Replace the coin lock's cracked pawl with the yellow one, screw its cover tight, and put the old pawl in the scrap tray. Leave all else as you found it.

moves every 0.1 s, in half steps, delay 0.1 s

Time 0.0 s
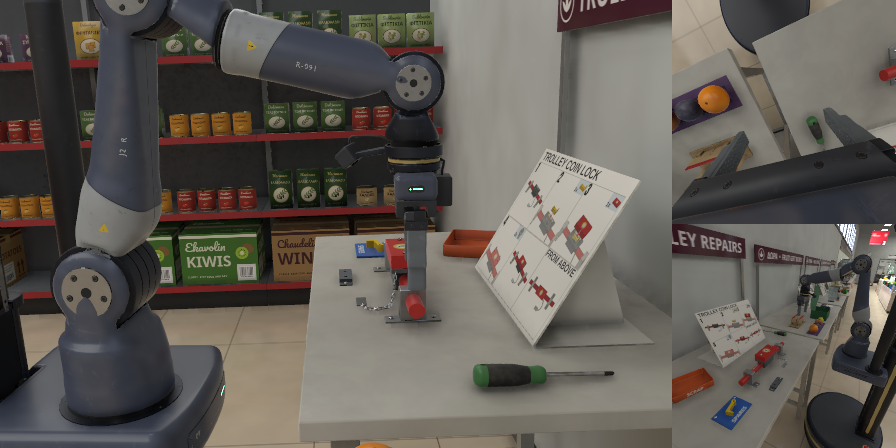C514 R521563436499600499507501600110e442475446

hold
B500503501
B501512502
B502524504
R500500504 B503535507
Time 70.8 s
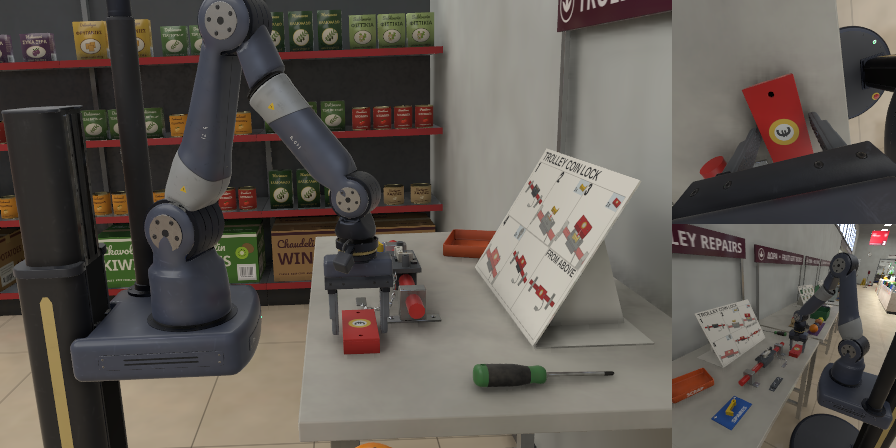C514 R504605495500600500400500499070e458478512

R500466500
R498472500
R500482498
R500494498
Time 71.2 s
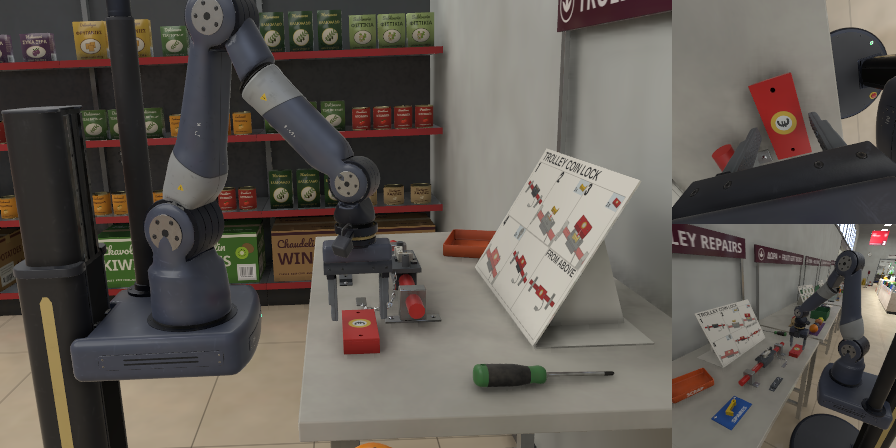C514 R504600495500600500400500499070e453476514

hold
hold
R500480500500500500460
R500458502500500500460
R500432506500500498460
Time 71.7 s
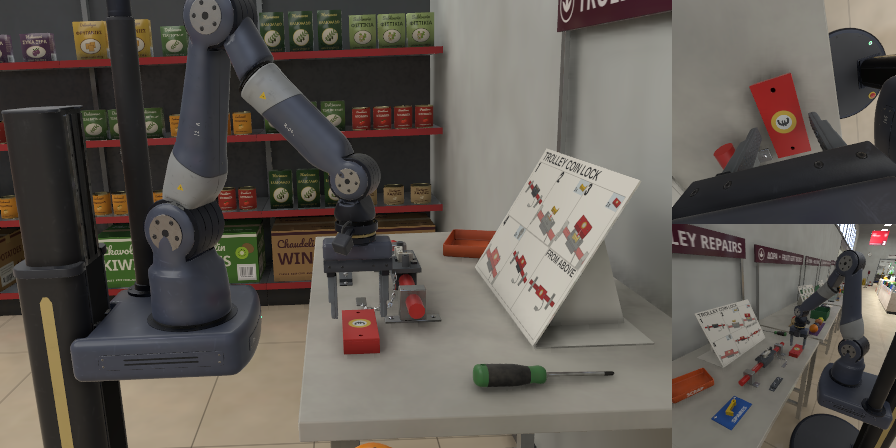C514 R505596495500600500400500499062e449475515

R504418516500500500465
R517430544
R530460573
R536480593
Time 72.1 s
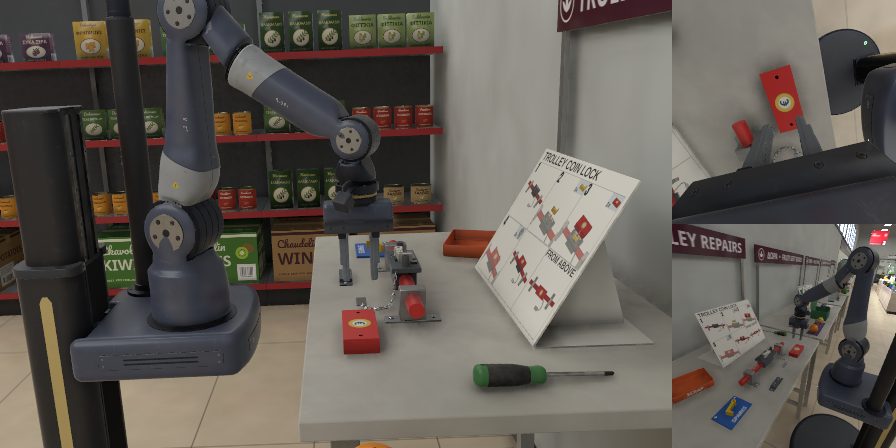C514 R507582502500600499400500499026e441473520

R538494597502500500500
R538502597
R538502597
R538500599
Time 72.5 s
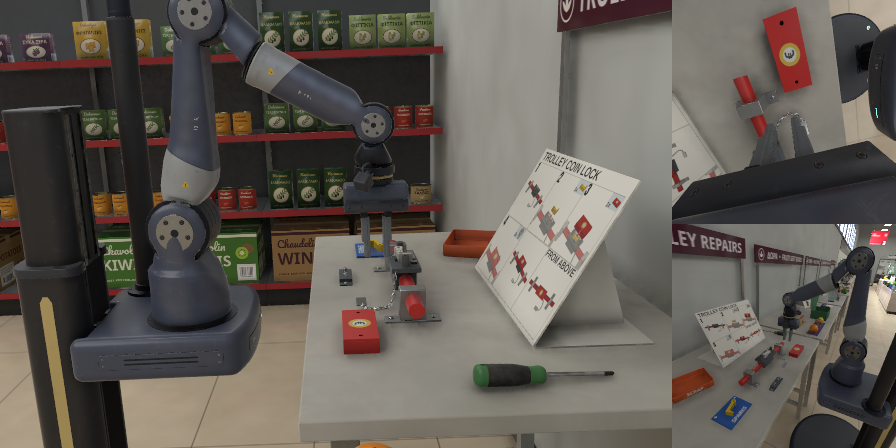C514 R516580523500600499400500499023e447474523

R538500599
R538502595
R534504585
R523510558
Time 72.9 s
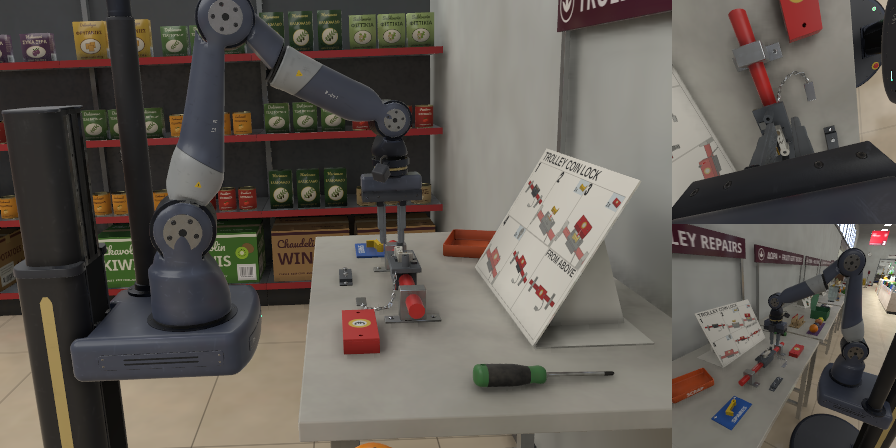C514 R525580544500600499400500499023e455476529

R511518530
R504514510
R500504500
hold
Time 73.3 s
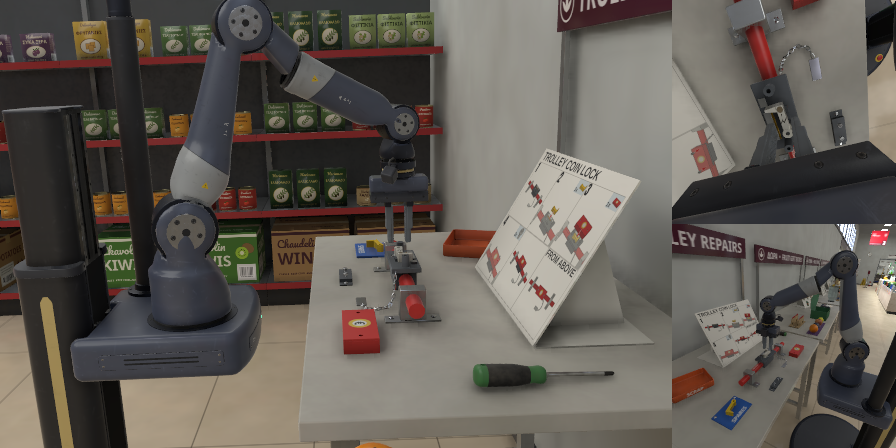C514 R527583550500600500400500499023e458478531

hold
hold
R500512498
R500524498
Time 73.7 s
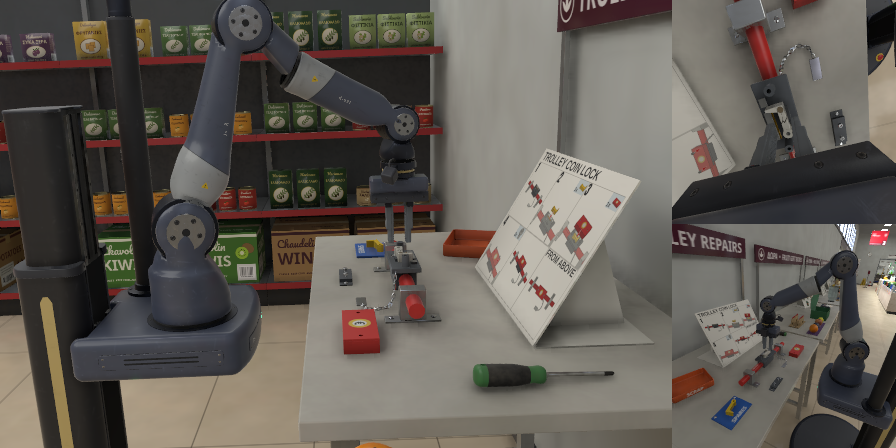C514 R528584550500600500400500499023e459478531

R500526498
R498524498
R498516498
hold
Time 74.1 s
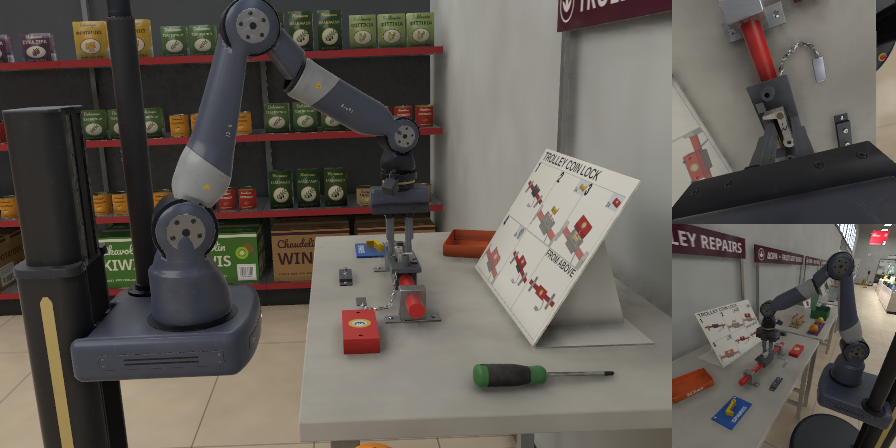C514 R528589550500600500400500499023e462479532

hold
hold
R500498500500500500477
hold
hold
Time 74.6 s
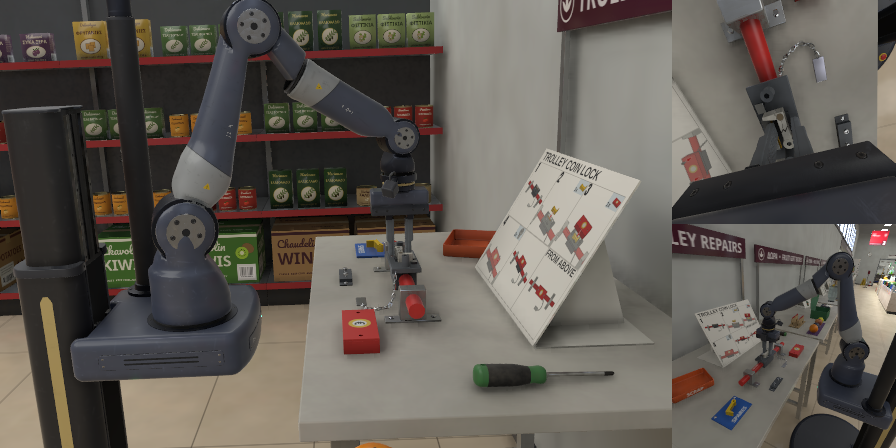C514 R528589550500600500400500499013e462479532

hold
hold
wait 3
R498480498
R500460502
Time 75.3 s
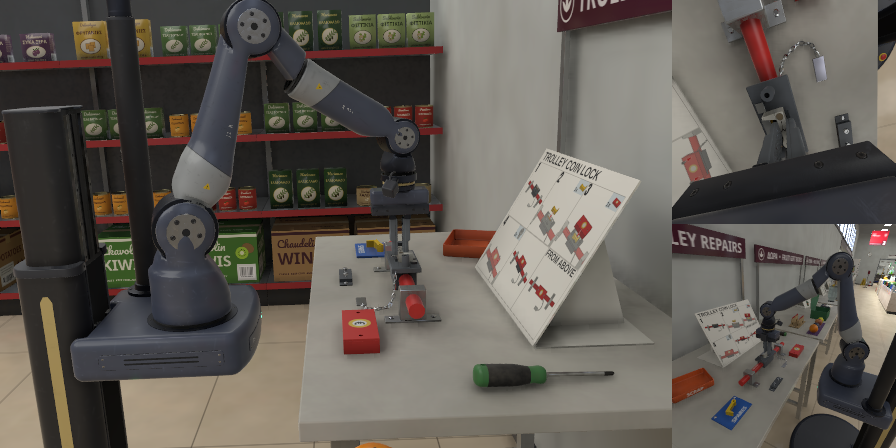C514 R528589550500600500400500499010e461479532

R515454524500504500500
R531462549500508500500
R544480569500510502500
R552492583502512500500
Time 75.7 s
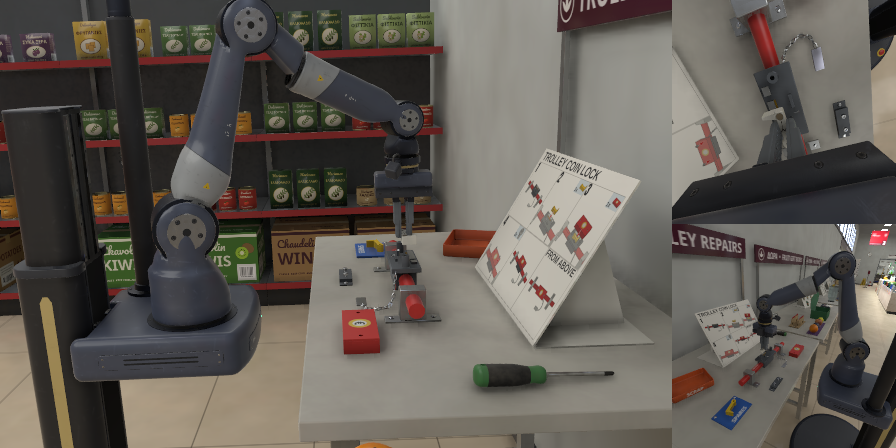C514 R532580557500600499400500503010e463480535

R558498591502514500500
R558500593500516500500
R556500591500514500500
R556498591502514498500
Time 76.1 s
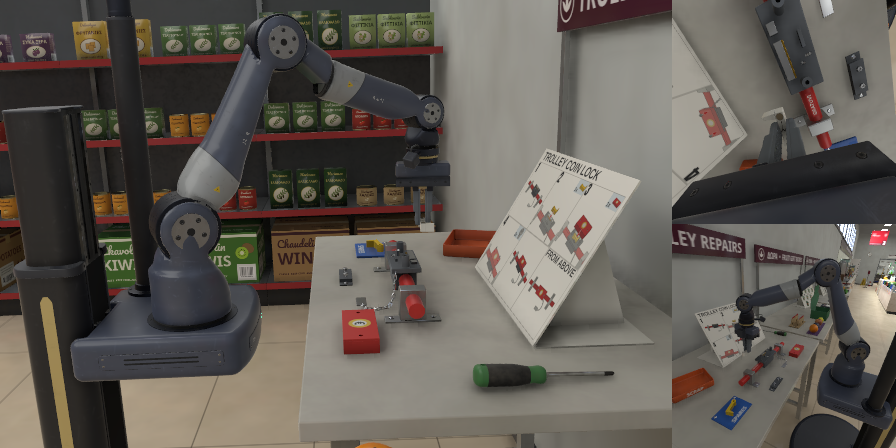C514 R545580577499600499401500514010e476489546

R556498591502514498500
R556498589502514498500
R558498591504514496500
R558500587508514490500
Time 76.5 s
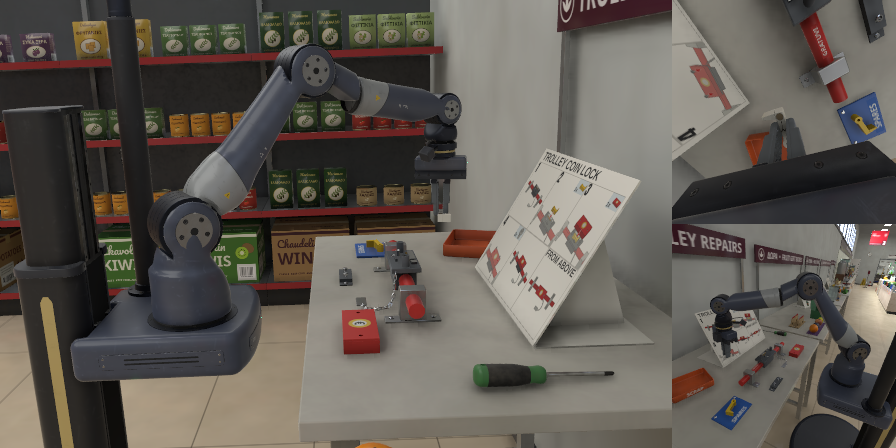C514 R559580598500600500403501525010e488504558

R558508587518512478500
R556518583525512467500
R539540555521508474500
R523560528512504484500
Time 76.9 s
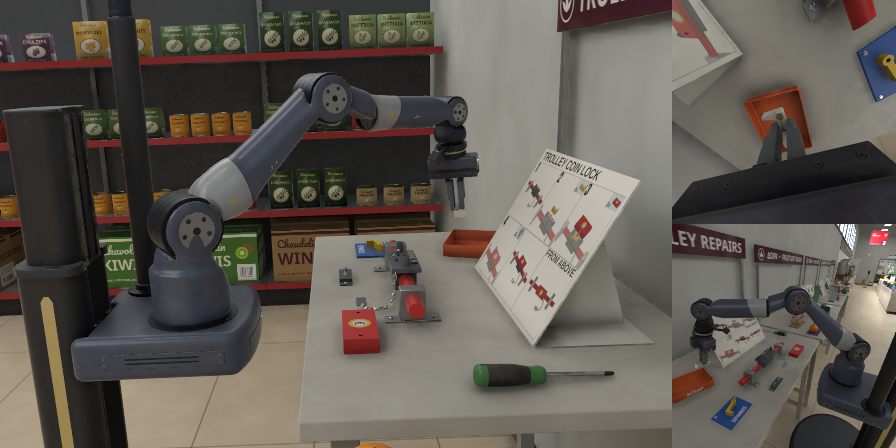C514 R572585617519597512407513535010e491512564

R510558510506502492500
R502540502
R498520498
hold
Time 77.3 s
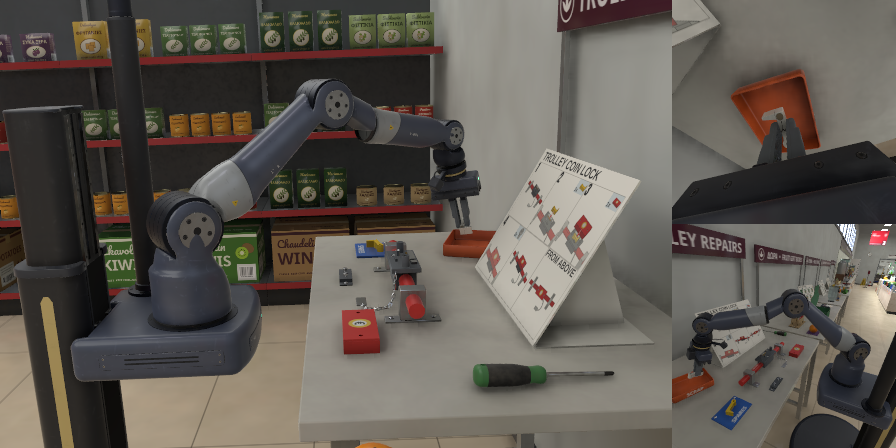C514 R573595618522596514408516536010e492514565

R498498496
hold
hold
hold
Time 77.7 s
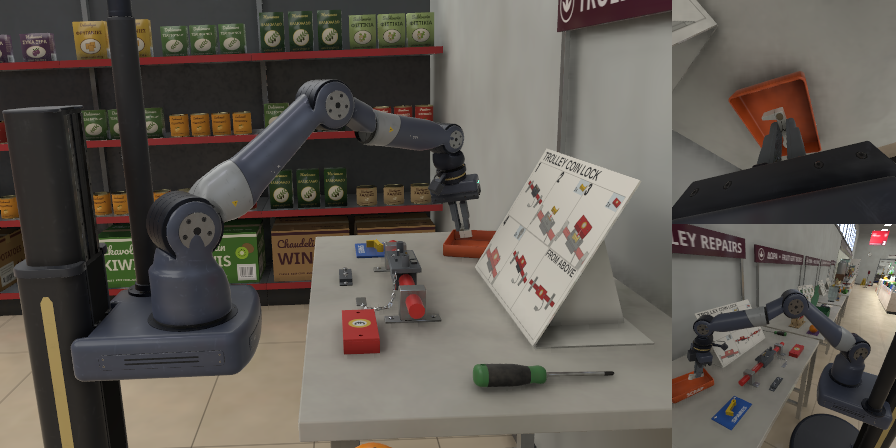C514 R573595618522596514408516536010e492514565

hold
hold
R498496498
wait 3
R498514498
R498528498
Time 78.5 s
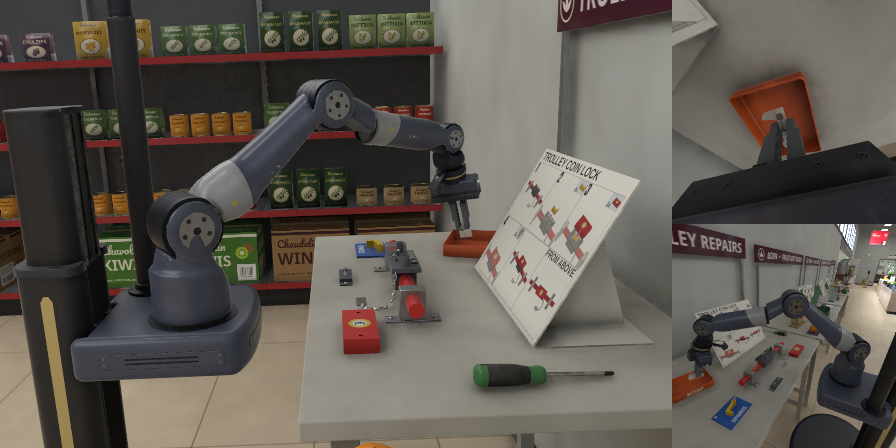C514 R573595618522596515408516536010e492514565

R498534498
R498530498500500500500
R498524498
R498514498
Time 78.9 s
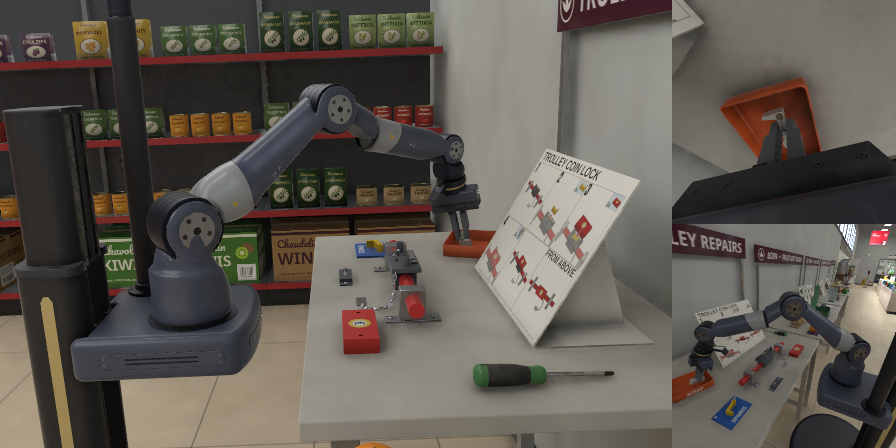C514 R573603618522597514408516536010e493517566

R498506498
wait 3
R498502498
R498506498
R498498498
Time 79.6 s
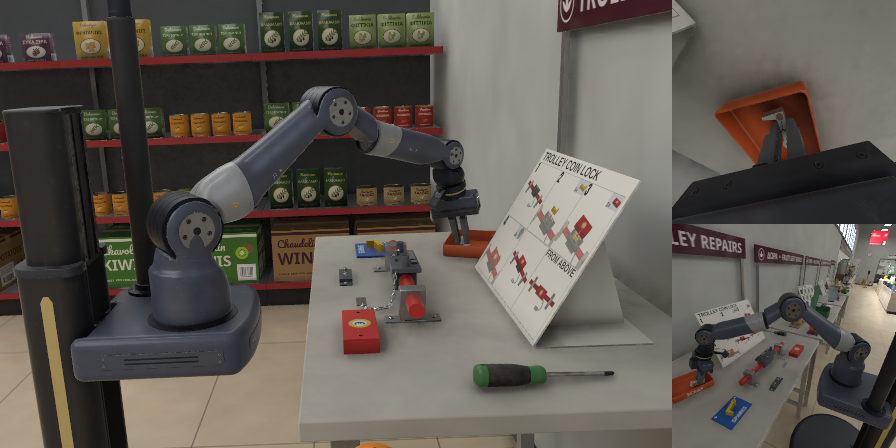C514 R573604618522596514408516536010e494517566

hold
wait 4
R498498498500500500516
hold
hold
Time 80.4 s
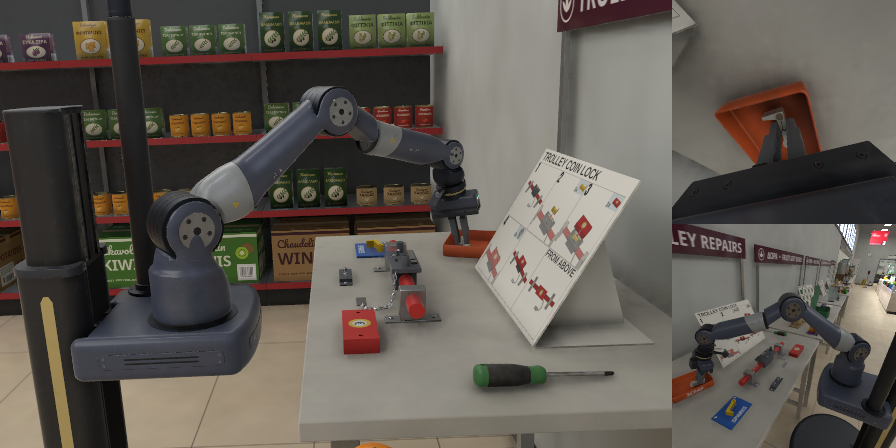C514 R573605618522597514408516536019e493517566

hold
R500494498
R500478498
R498458498
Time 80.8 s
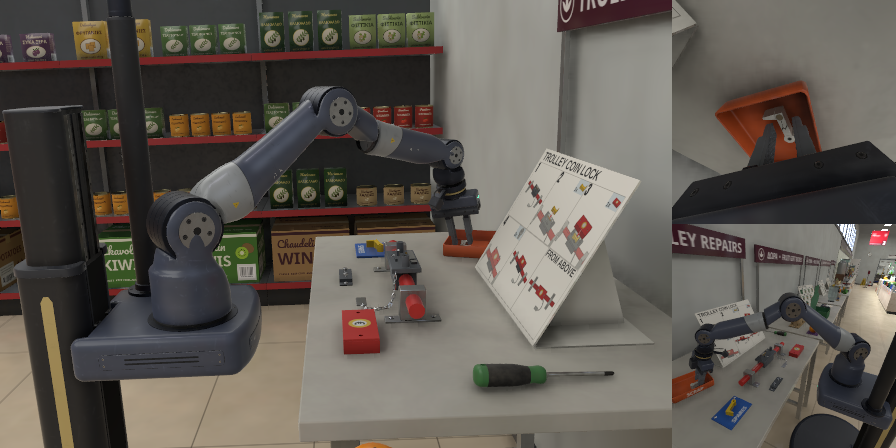C514 R573603618522597514408516536026e493517566

R490436500498498502500
R476426501494492506500
R444436505488482514500
R412464510480472522500
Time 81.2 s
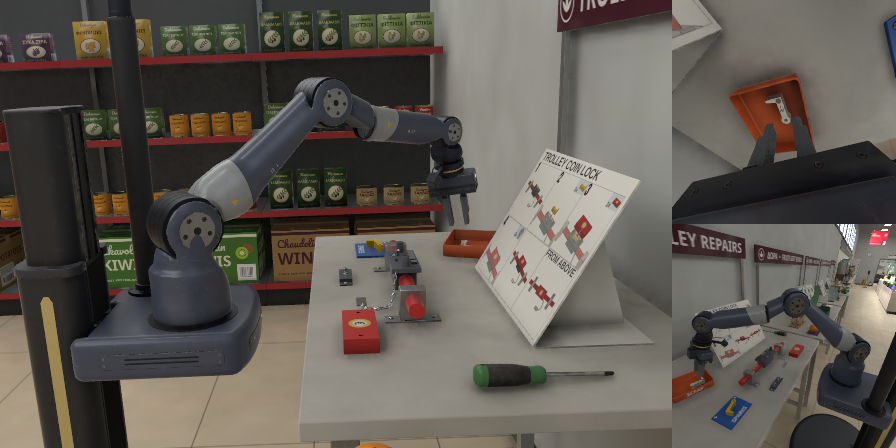C514 R567589619515598511405512528026e490512566

R398484512478468522500
R392496514482464520500
R392498516490462512500
R396500516496464504500
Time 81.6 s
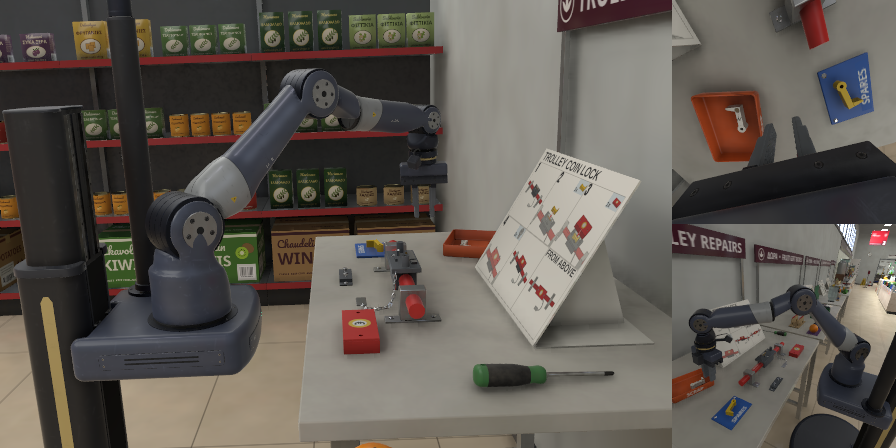C514 R545587623501600501400501502026e482506569

R396502516498464500500
R404508516500466500500
R426528512500474502500
R448546507500484502500
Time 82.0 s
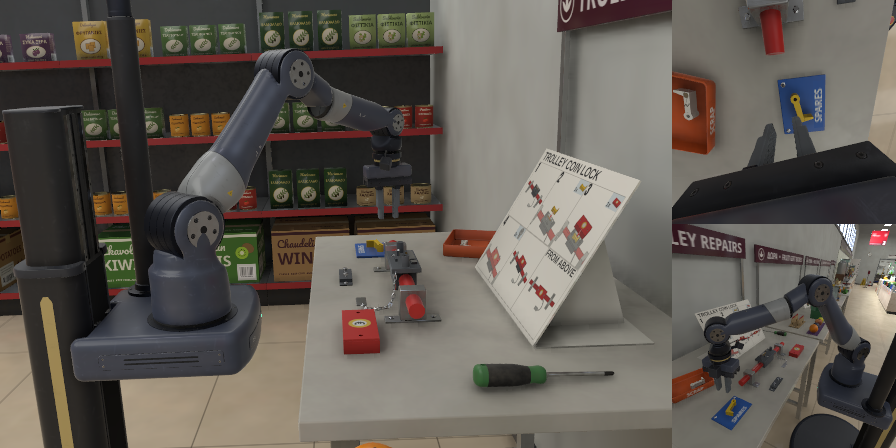C514 R525590627500600500403500477026e471498570

R476546503500492500500
R490534500
R498518500
hold
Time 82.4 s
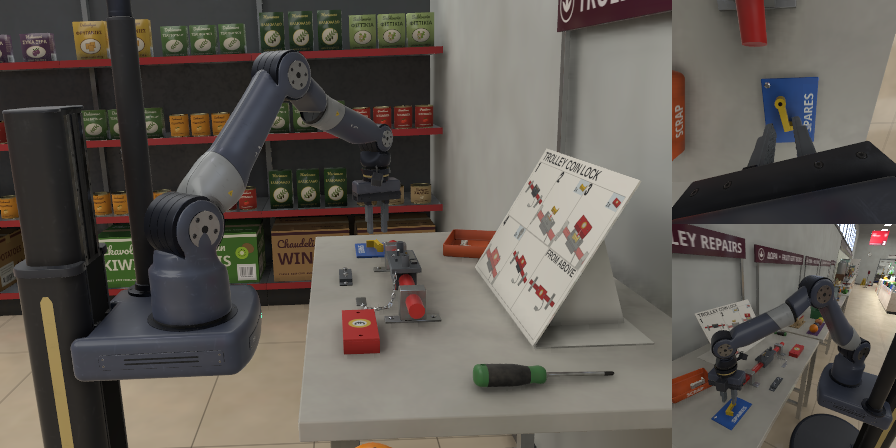C514 R521598628500600500404500473026e471499572

hold
hold
hold
R500512496500504500500
R500526496500508500500
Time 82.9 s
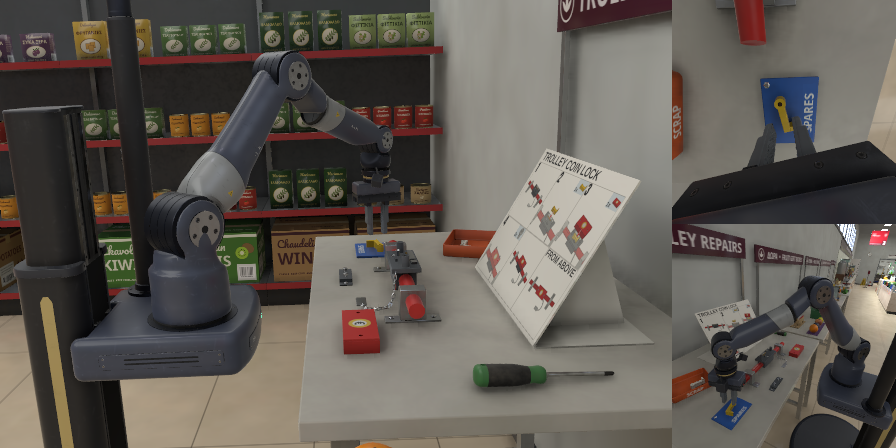C514 R522599628500600500403500474026e471500572

R498534496
R498530498500504500500
R500514498
R498502498
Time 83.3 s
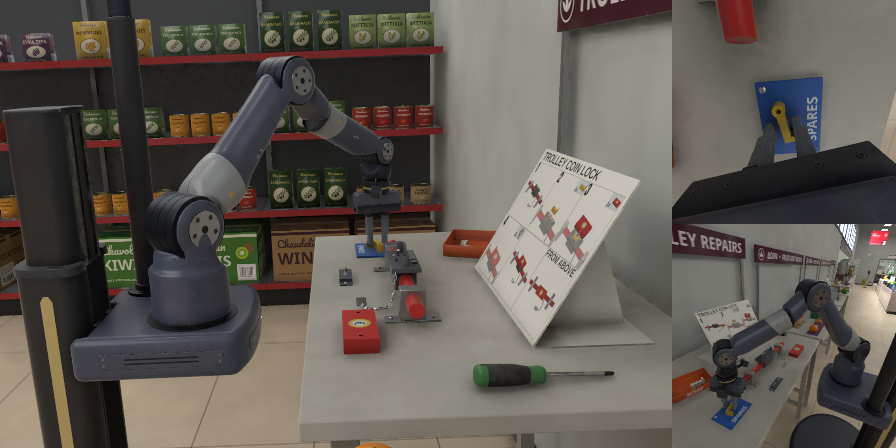C514 R522605628500600500402500478026e473502573

hold
hold
R500498498502500500474
hold
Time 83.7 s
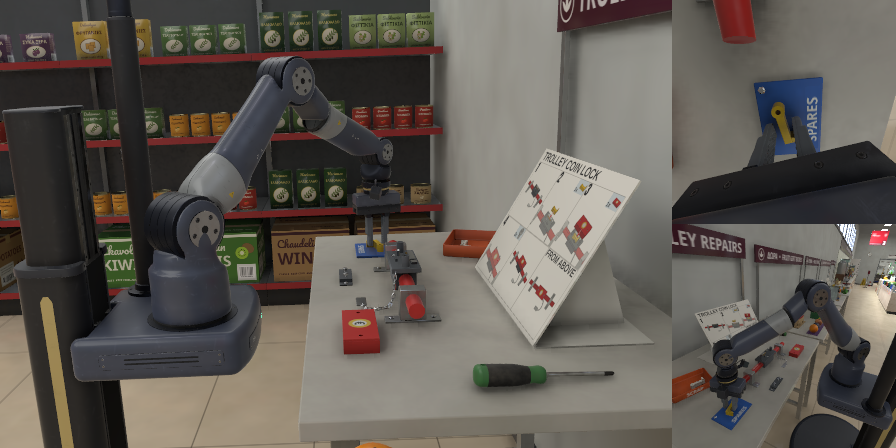C514 R521605628500600500402500478025e473502573

R500498498500500500500
hold
hold
hold
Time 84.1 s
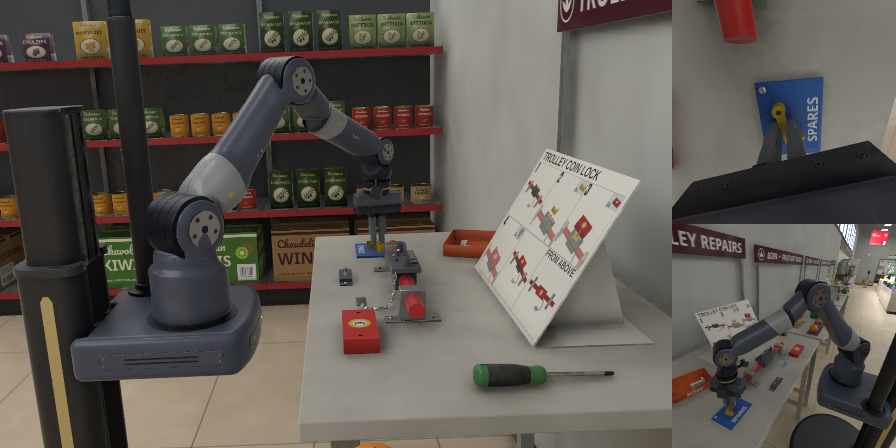C514 R522605628500600500402500478010e473502573

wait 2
R498478498
R498452498
R498424498
R498404494500504500500
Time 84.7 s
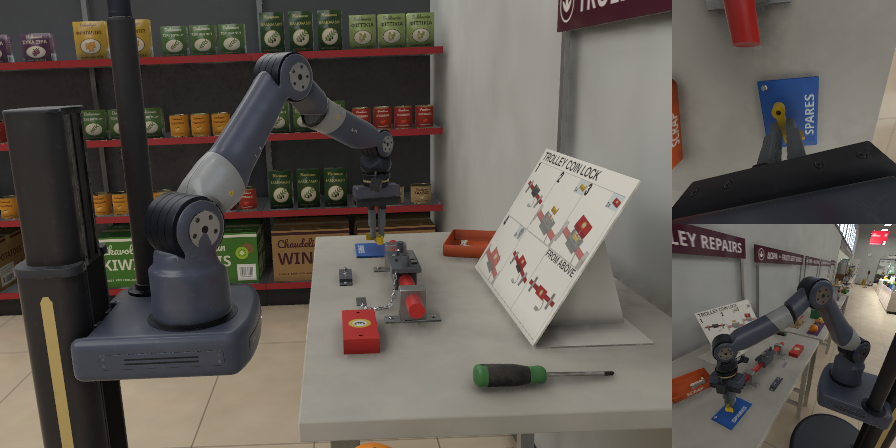C514 R521596628500600500402500478010e470498571

R499406476500526500500
R503422456500550500500
R507452436500576502500
R506482422500594502500
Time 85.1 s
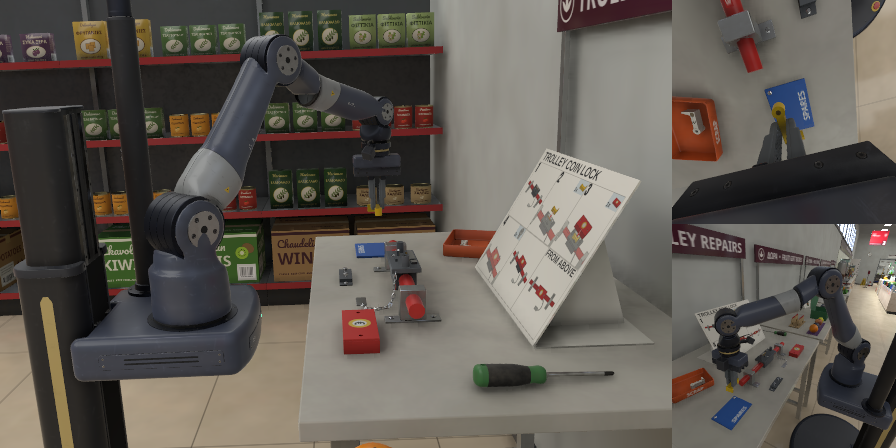C514 R522579619500600500401500514010e466490562

R506496418500600500500
R506498418498600500500
R506500418498602502500
R508500418500602502500
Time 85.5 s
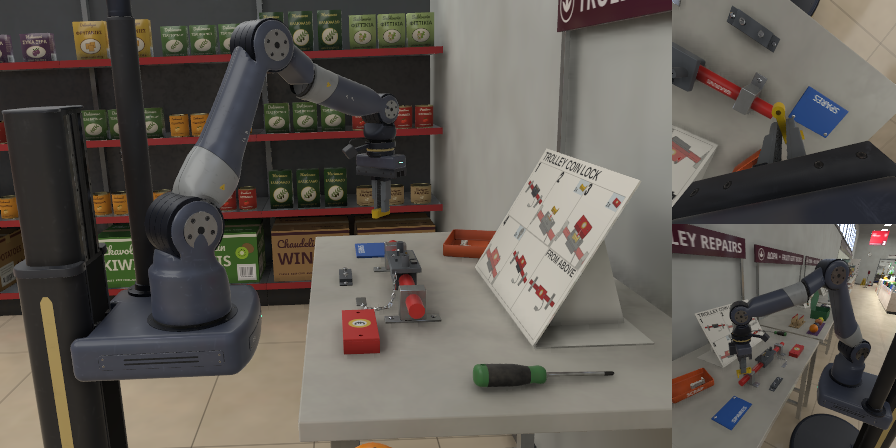C514 R523579601500600500439500579010e463485552

R508498416500604500500
R506498418500600500500
R506500418500600500500
R506500416500602500500
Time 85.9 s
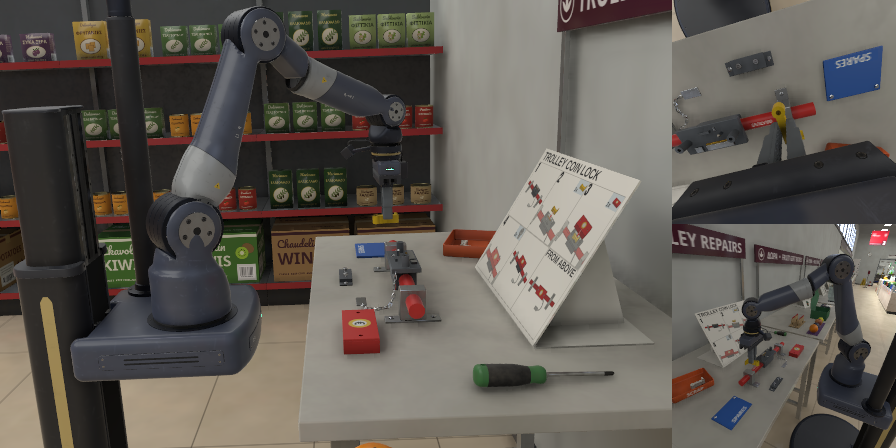C514 R525579583500600500512500599010e461481543

R506498416500604500500
R506498416500604502500
R508498416498602502500
R508500418498600500500
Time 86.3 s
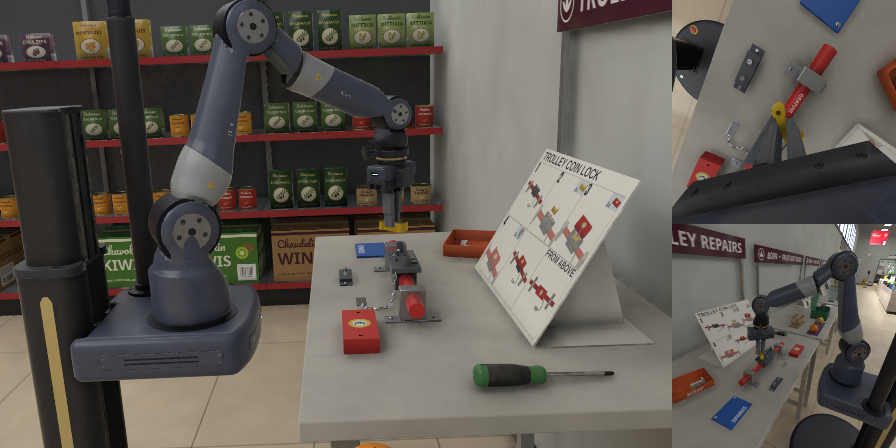C514 R526579565500600500579500562010e458478536

R506502420500598500500
R504508428500588500500
R503518454498556500500
R502524480498526500500
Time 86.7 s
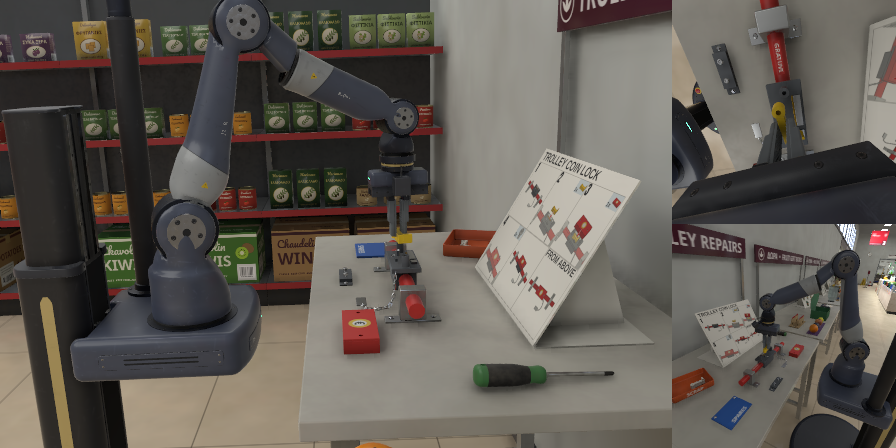C514 R527581550500600500600500505010e458477531

R500518494500508500500
hold
hold
hold
hold
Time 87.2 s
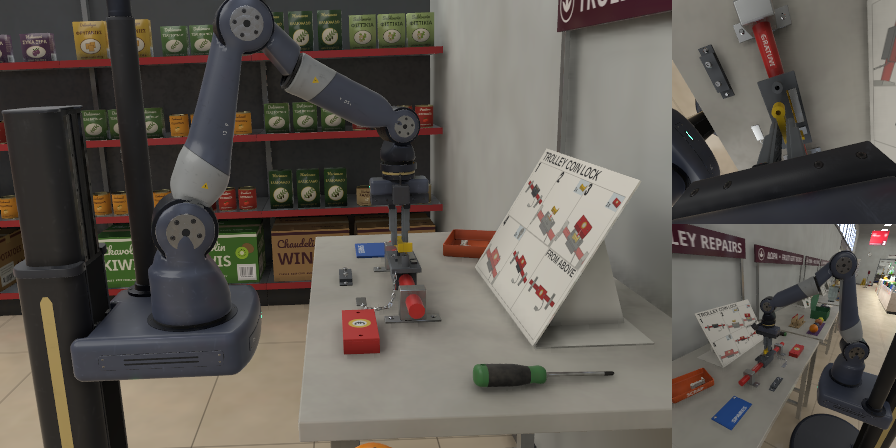C514 R528584550500600500600500501010e459478531

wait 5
R500500500
hold
hold
hold
R498502498
R500506498
